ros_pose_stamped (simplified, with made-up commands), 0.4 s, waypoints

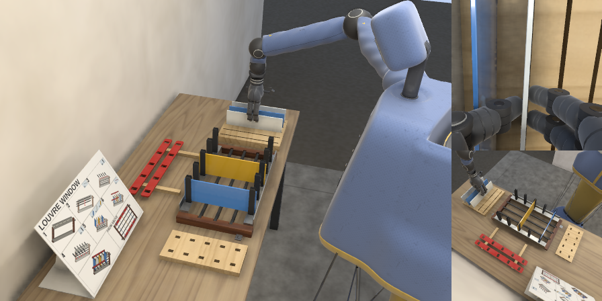R 860 -501 92, 0 0 -100, -39 92 0, 2, tips 0 -15 176, 15 10 178, -15 10 178. Base. Camera -242 1155 1213, 51 -66 -55, -78 -62 3
pose: {position: {x: 0.8599, y: -0.5009, z: 0.0922}, orientation: {x: 0.201, y: -0.980, z: 0.000, w: 0.001}}
gripper: {position: 0.0021}
thumb: {thumb_x: 0.0000, thumb_y: -0.0146, thumb_z: 0.1764}
index: {index_x: 0.0152, index_y: 0.0098, index_z: 0.1784}
middle: {middle_x: -0.0152, middle_y: 0.0102, middle_z: 0.1778}
base: {forward: 0.0000, left: 0.0000, turn_left: 0.000}

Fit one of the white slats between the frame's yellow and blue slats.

pose: {position: {x: 0.8600, y: -0.5011, z: 0.1026}, orientation: {x: 0.201, y: -0.980, z: 0.000, w: 0.001}}
gripper: {position: 0.0000}
thumb: {thumb_x: 0.0000, thumb_y: 0.0190, thumb_z: 0.1583}
index: {index_x: 0.0152, index_y: -0.0134, index_z: 0.1650}
middle: {middle_x: -0.0152, middle_y: -0.0165, middle_z: 0.1649}
